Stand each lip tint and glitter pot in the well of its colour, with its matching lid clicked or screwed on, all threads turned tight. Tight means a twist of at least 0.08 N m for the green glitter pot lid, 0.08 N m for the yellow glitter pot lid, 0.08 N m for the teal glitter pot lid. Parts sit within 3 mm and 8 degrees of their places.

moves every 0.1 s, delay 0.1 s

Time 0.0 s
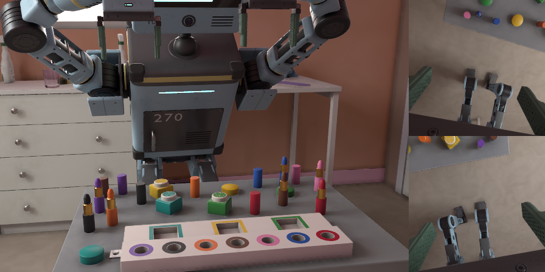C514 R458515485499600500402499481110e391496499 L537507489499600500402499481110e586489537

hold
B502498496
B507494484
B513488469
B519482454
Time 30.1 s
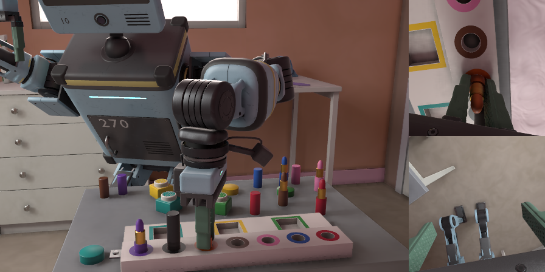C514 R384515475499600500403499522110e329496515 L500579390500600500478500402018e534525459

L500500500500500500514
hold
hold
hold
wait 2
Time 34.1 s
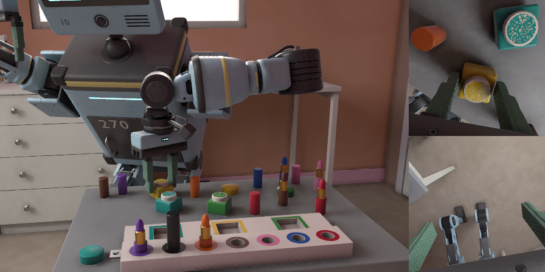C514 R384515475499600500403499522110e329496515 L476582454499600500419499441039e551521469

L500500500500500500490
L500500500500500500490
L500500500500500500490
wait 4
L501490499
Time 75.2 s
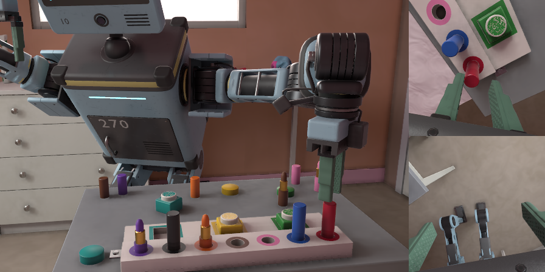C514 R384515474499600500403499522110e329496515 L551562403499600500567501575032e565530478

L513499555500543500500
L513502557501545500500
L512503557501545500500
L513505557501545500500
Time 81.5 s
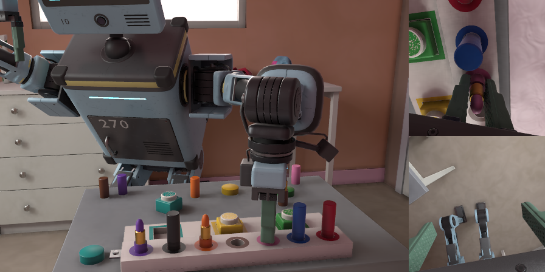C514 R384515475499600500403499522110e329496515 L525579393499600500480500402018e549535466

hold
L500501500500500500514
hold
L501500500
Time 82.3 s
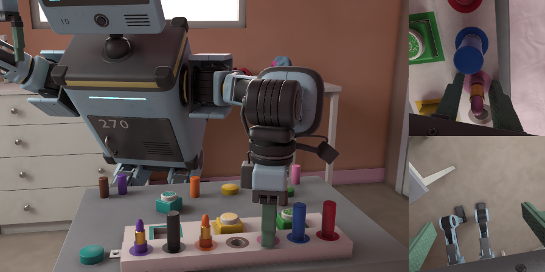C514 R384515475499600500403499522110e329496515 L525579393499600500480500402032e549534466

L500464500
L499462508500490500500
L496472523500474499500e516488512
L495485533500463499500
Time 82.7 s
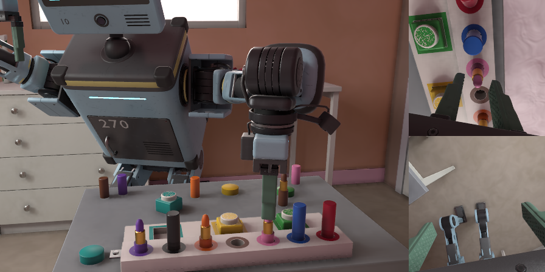C514 R384515475499600500403499522110e329496515 L525567394499600500485500401032e549530466

L495495537500458500500
L494502538501456501518
L494506539501456501500
L493508540501455500500
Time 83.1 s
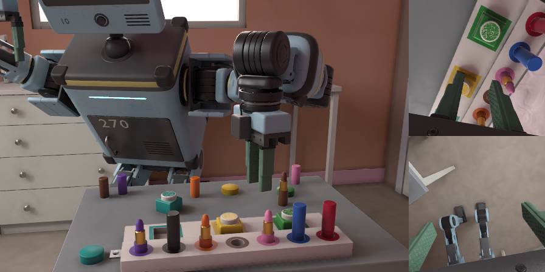C514 R384515475499600500403499522110e329496515 L522563411500600500550500413044e562530476

L493510540500454500500
L494512540500454500500e520504521
L494512540501454501500e518501521
L493513540501454501500
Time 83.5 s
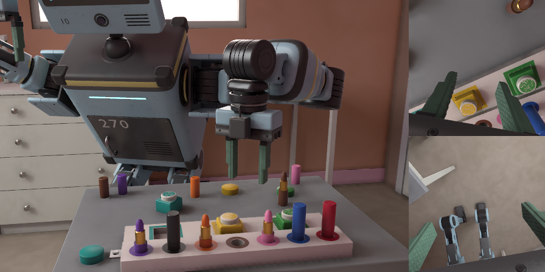C514 R384515475499600500403499522110e329496515 L519567428500600499593500463050e571532485

L493515541500453500500
L493517541501452500500
L493517541501451501500
L493518540500453500500
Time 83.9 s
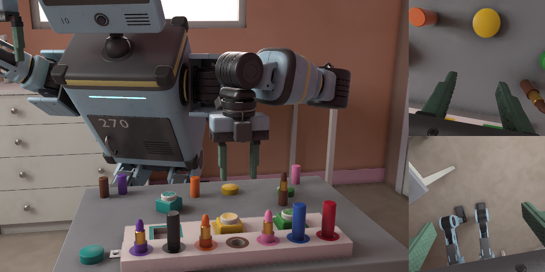C514 R384515475499600500403499522110e329496515 L516574445500600500595500532050e577534493

L495518533500462500500
L496517524501472500500
L498510512501485501500
hold
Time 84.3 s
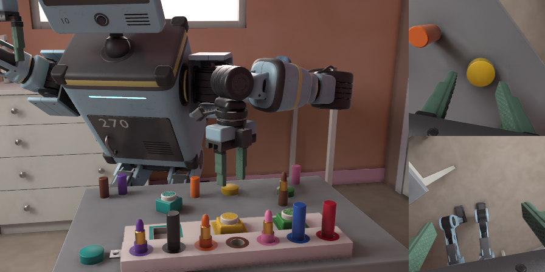C514 R384515475499600500403499522110e329496515 L514581457500600500570500572050e579536498

L500500500
hold
hold
L500505500
L500510500
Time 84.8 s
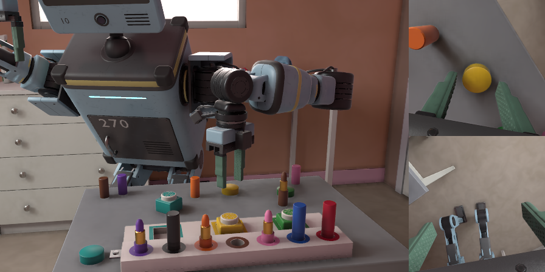C514 R384515475499600500403499522110e329496515 L514582458499600500566500575050e580536499

L500511500
L500510500
hold
L500502500500500499500
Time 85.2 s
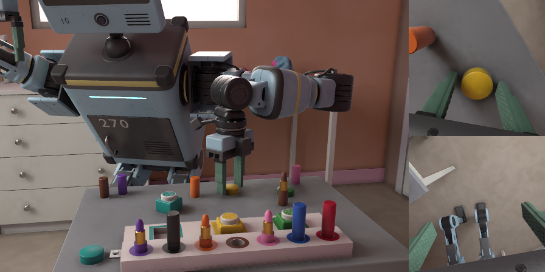C514 R384515475499600500403499522110e329496515 L514586458500600500567500575050e580537499

hold
L500500500500500500460
L500500500500500500460
L500500500500500500460
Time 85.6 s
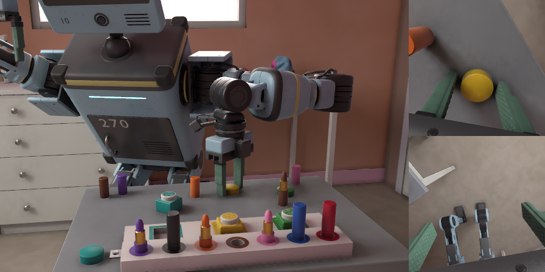C514 R384515475499600500403499522110e329496515 L514586458500600500567500575048e580537498

L500500500500500500490
L500500500500500500490
L500500500500500500490
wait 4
L500491495500496500500
L500482488500491500500
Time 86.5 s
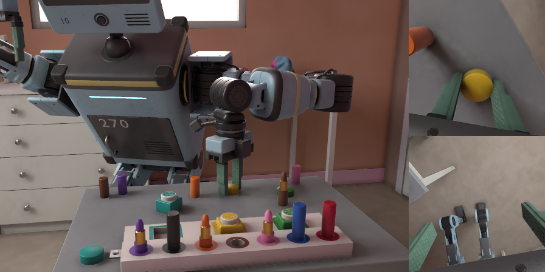C514 R384515475499600500403499522110e329496515 L514586458500600500566500575037e580537498

L498478472500479500500e491492483
L496480457500467500500e483491473
L496483448500460500500e479493469
L496487447500458500500e477496469
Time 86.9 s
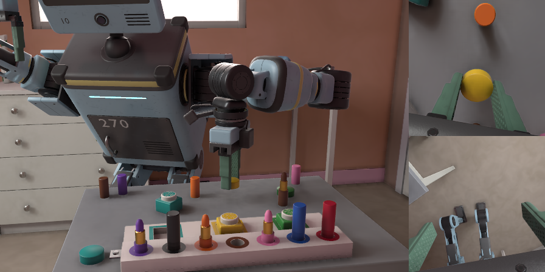C514 R384515475499600500403499522110e329496515 L513576442500600501527499596037e573534488

L496489446499457499500e475494470
L495491445499457499500
L495495445499458500500
L496500449499460500500
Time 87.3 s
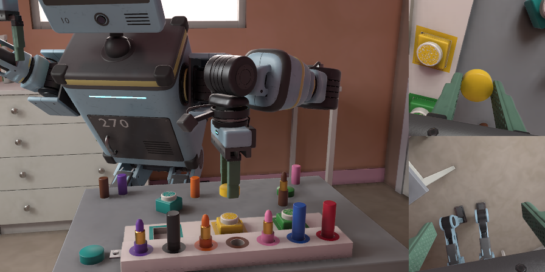C514 R384515475499600500403499522110e329495515 L511572421500600501472499596037e565532478

L498504462499470500500
L499508478499482499500
L500507490
L500503497499498500500
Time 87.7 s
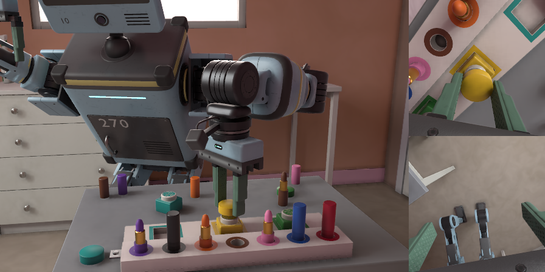C514 R384515475499600500403499522110e329496515 L510575407500600501438500578037e554532469

L500501500
hold
hold
hold
L500502500
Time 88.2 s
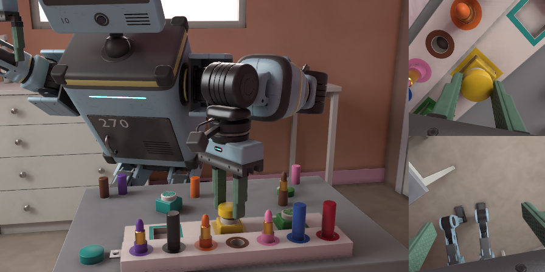C514 R384515475499600500403499522110e329496515 L510575407500600500438500578037e555532470

L500505500
L500506500
L500505500500502500500
L500503500500514500500
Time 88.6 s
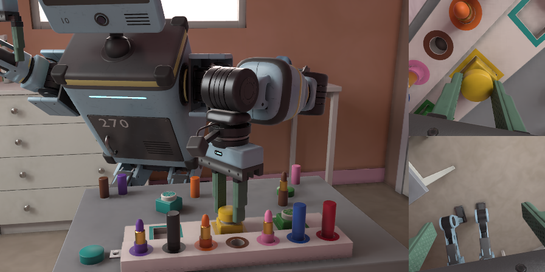C514 R384515475499600500403499522110e329496515 L510577407500600500438500578037e555533470

L500503500500529500500
L500503500500543500500
L500503500500551500500e500499499
L500503500500556500500
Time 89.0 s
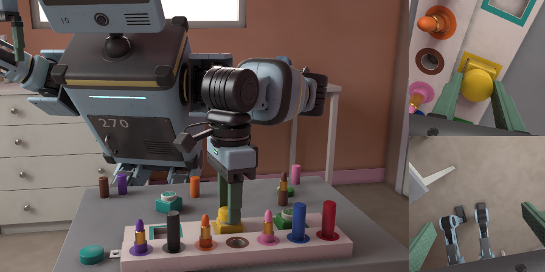C514 R384515475499600500403499522110e329496515 L510577407500600500490500600037e555533470

L500503500500557500500
L500503500500556500500
L500503500500556500500
L500503500500556500500e500498500
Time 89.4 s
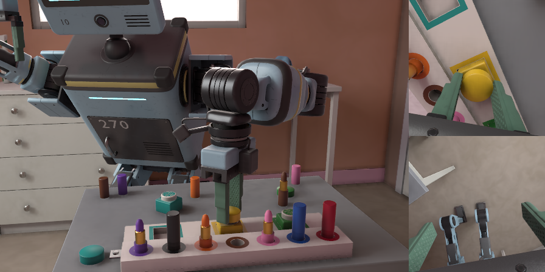C514 R384515475499600500403499522110e329496515 L510577407500600500559500581037e555533469

L500503500500557500500
L500503500500557500500
L500503500500557500500
L500503500500557500500
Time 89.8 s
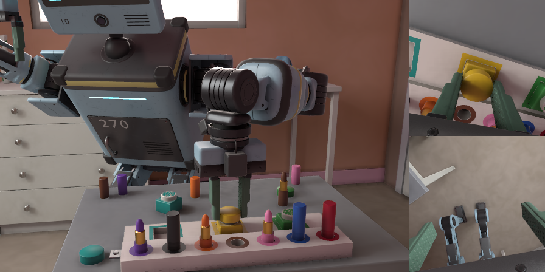C514 R384515475499600500403499522110e329496515 L510577407500600500599500512037e555533470

L500503500500556500500
L500503500501556500500e499498499
L500503500501556500500
L500503500500557500500
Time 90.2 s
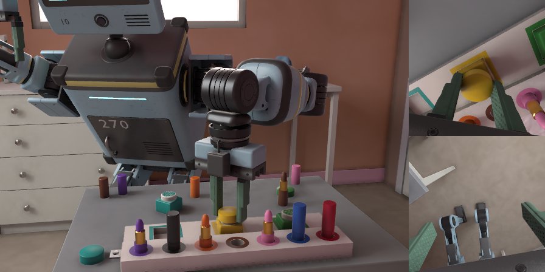C514 R384515475499600500403499522110e329496515 L510577407500600500576500436037e555533470

L500503500500557500500
L500503500501556500500
L500502499501557500500
L500502499500556500500e499498499
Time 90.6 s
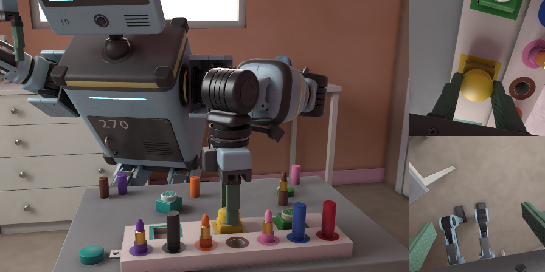C514 R384515475499600500403499522110e329496515 L510577407500600500494500400037e555534469

L500502500500556500500
L500502500500556500500
L500502500501557500500
L499502500500557500500
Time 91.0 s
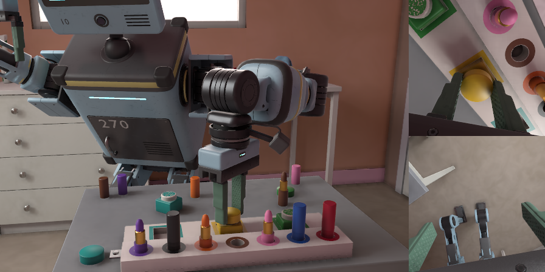C514 R384515475499600500403499522110e329496515 L510577407499600500422500437037e555534469

L499502500500556500500e499499499
L499502500500556500500
L500502500500554500500
L500502500500548500500
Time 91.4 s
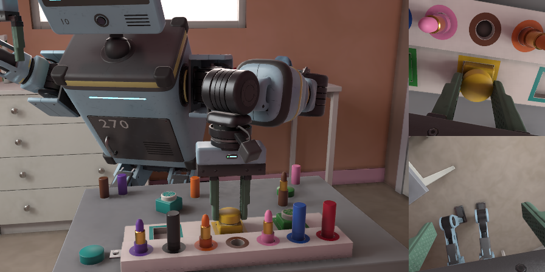C514 R384515475499600500403499522110e329496515 L510577407499600500401499513037e555534470

L500502500500538500500
L499502500500521500500
hold
hold
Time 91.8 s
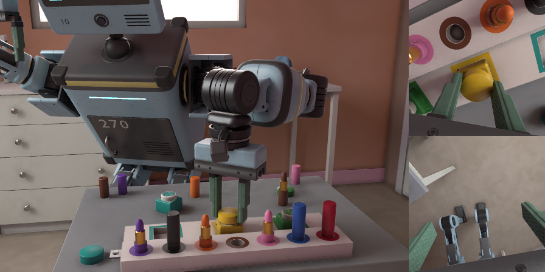C514 R384515475499600500403499522110e329496515 L510577407499600500412499547037e555534469

L500501500500501500510
L500500501500498500500
L500500501500484500500
L500500500500468500500e500496500
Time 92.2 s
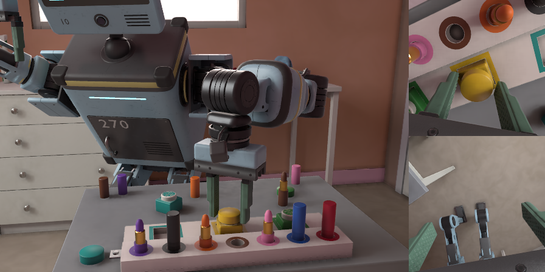C514 R384515475499600500403499522110e329496515 L510577407499600500408499539047e555534470

L500500500500455500500
L500499500500446500500
L500500500500441500500
L500500500500441500500
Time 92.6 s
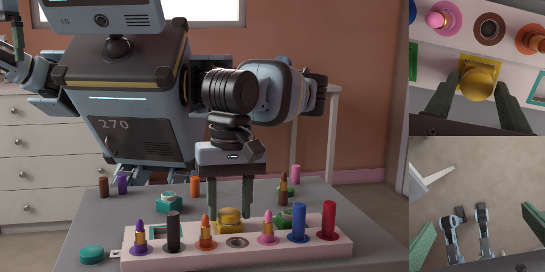C514 R384515475499600500403499522110e329496515 L510577407500600500403500476047e555533470

L500500500500440500500
L500500500500441500500e499497499
L500500500500441500500
L499500500500440500500
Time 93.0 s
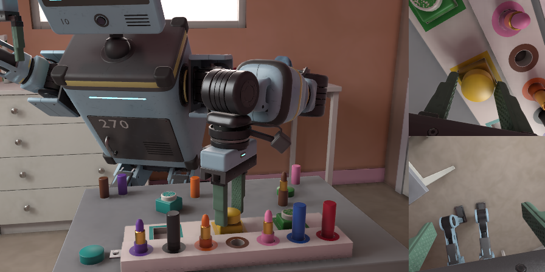C514 R384515475499600500403499522110e329496515 L510577407500600500467500406047e555533470

L500501500500441500500
L500500499500441500500
L500499500500440500500e500497500
L500500500500440500500
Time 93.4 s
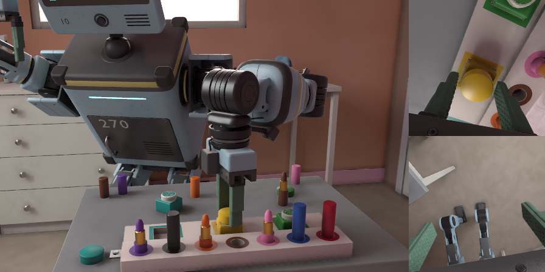C514 R384515475499600500403499522110e329496515 L510577407499600500542501409047e555534469

L500500500500441500500
L500500500500441499500
L500500500500441499500
L500500500500441500500e501498501
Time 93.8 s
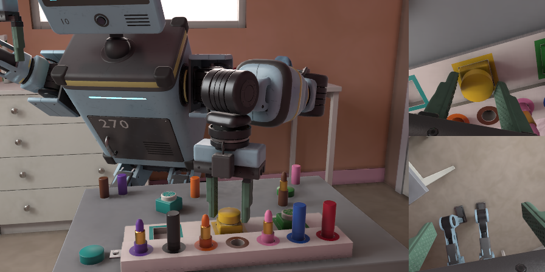C514 R384515475499600500403499522110e329496515 L510577407500600500599500485047e555534469

L500500500500441500500
L500500500500441500500
L500500500500441500500
L501500500500441499500
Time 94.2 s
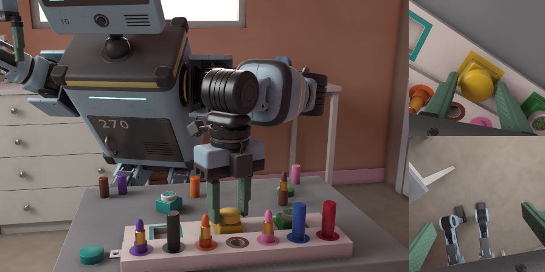C514 R384515475499600500403499522110e329496515 L510577407499600500575500566047e555534469

L500500500500440499500e500497501
L499500500500440500500
L500500500499441500500
L500501500500442500500
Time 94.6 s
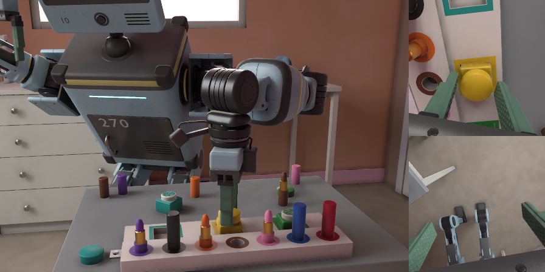C514 R384515475499600500403499522110e329496515 L510577407500600500497500600047e555533470

L500500500500449500500
L500500500500459500460
L500500500500477500460
L500500500500492500460
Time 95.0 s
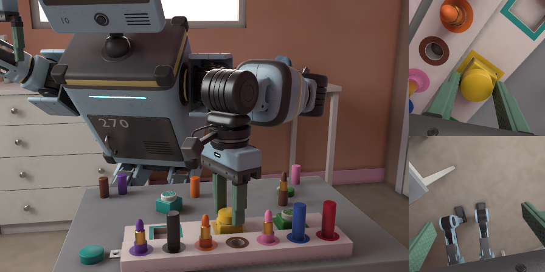C514 R384515475499600500403499522110e329496515 L510577407500600500442500582037e555534470

L500500500500499500490
L500500500500500500490
L500500500500500500490
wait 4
L500501500500516500500e501497501
L500502500500533500500
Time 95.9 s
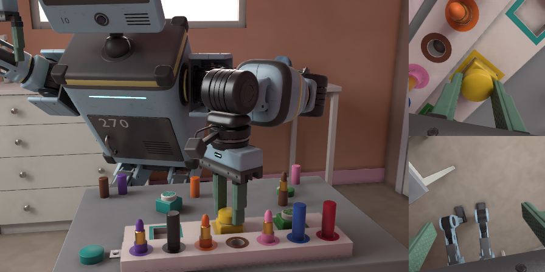C514 R384515475499600500403499522110e329496515 L510577407500600500443500582037e555533470

L500502500500547500500
L500502500500554500500
L500502500500558500500
L500502500500559500500e501499501
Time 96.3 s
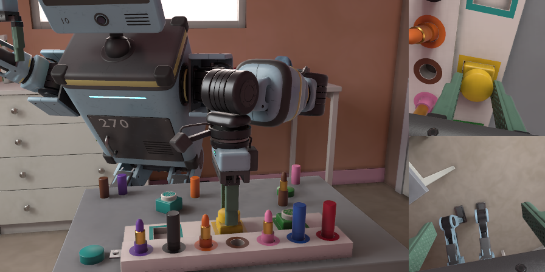C514 R384515475499600500403499522110e329496515 L510577407500600500500500600037e555533470

L500502500500560500500
L500502500500559500500
L500502500501559500500
L500502500500560500500
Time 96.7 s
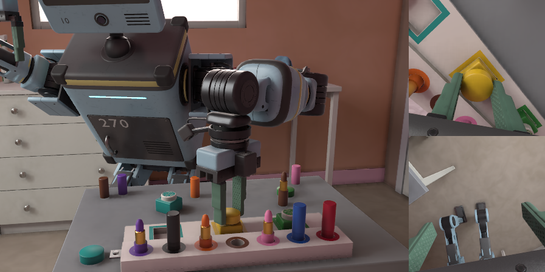C514 R384515475499600500403499522110e329496515 L510578407500600500583500555037e555534470

L500502500500559500500e501499501
L500502500500559500500
L500502500500560500500
L500502500500560500500
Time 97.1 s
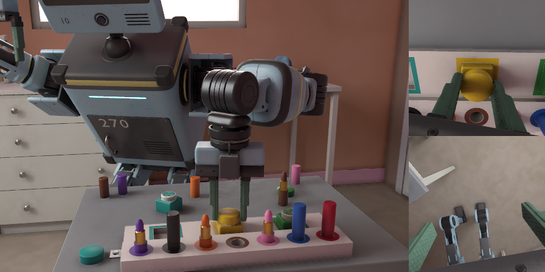C514 R384515475499600500403499522110e329496515 L510578407500600500598500482037e555533470

L500502500500560500500
L500502500500559500500e501499501
L500502500500559500500
L500502500500560500500
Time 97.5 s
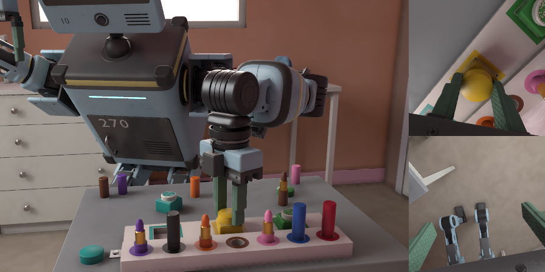C514 R384515475499600500403499522110e329496515 L510578407499600500539500408037e555533470

L500502500500560500500
L500502500500560500500
L500502500500559500500e501499501
L500502500500559500500
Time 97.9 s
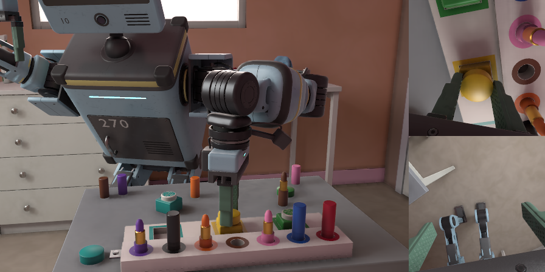C514 R384515475499600500403499522110e329496515 L510578407499600500454500411037e555534470

L500502500500559500500
L500502500500559500500
L500502500500559500500
L500502500500558500500e500499500
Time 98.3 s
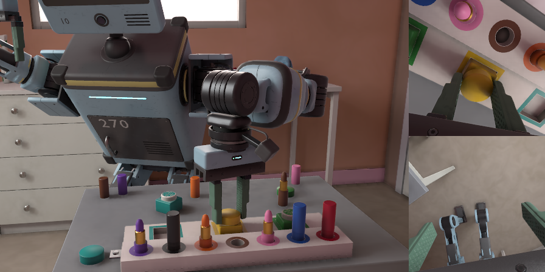C514 R384515475499600500403499522110e329496515 L510578407500600500402500478037e555534469

L500502500500552500500
L500502500500541500500
L500502500500523500500
L500502500500508500500
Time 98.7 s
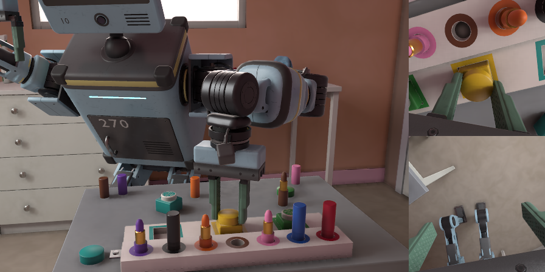C514 R384515475499600500403499522110e329496515 L510578407500600500410500544037e555534470

hold
hold
L500501500500500500510
L500500500500498500500
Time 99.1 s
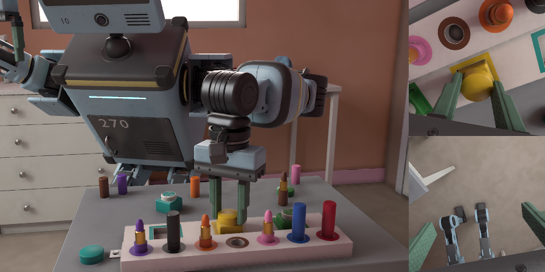C514 R384515475499600500403499522110e329496515 L510578407500600500412500547037e555534470

L500499500500487500500
L500499500500475500500
L500500500500463500500
L500500500500454500500e500498500
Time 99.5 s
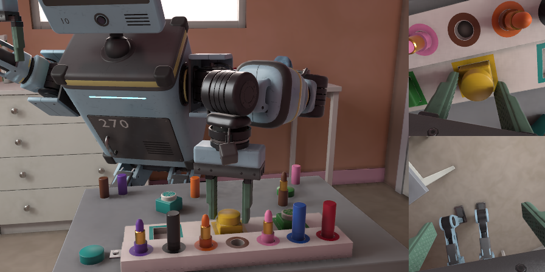C514 R384515475499600500403499522110e329496515 L510578407500600500401500515047e555534469

L500500500500450500500
L500500500500450500500
L500500500500450500500
L500500500500451500500
